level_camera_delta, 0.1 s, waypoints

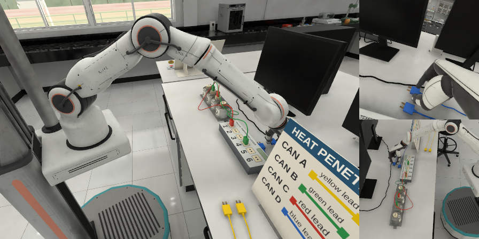R 393 546 619, -3 94 34, 100 0 9, 9, tips 22 44 177, 22 86 178, 9 63 90, -14 59 81, -31 58 73. Camera 590, -2 56 83, 100 4 0

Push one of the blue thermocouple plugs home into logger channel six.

R500494500500498500491t501508498i501493498m500501498r500501499l501500500
